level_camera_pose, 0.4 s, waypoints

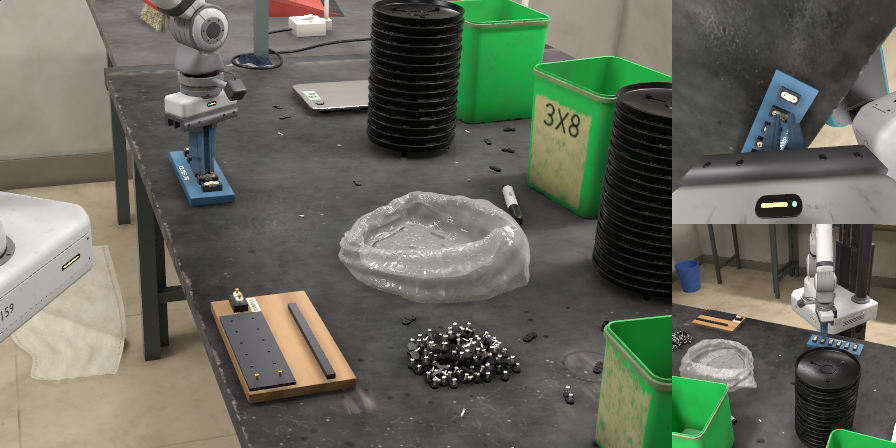R -194 578 1476, 0 100 0, -66 0 -75, 9. Camera 1385, 1 42 91, 100 -3 0
R452645619500600500434500425009

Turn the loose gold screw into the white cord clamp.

R451644619500600499522499402010
